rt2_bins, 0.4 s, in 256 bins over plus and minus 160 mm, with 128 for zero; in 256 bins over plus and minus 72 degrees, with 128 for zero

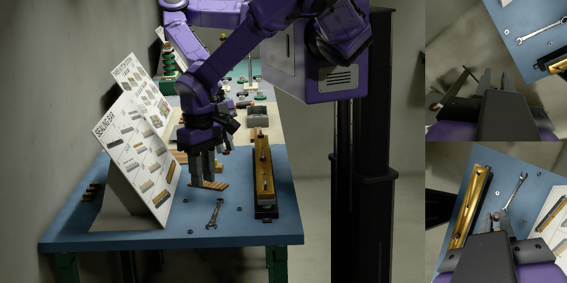R 302 26 153, -9 38 -92, 97 23 0, 19. L 420 260 171, 0 0 -100, -87 -50 0, 26. Base. Camera 686 1449 655, -23 -92 -31, -96 26 -6

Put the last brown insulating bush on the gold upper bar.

0 99 182 119 128 129 143 217 128 128 128 128 128 128 185 128 128 128
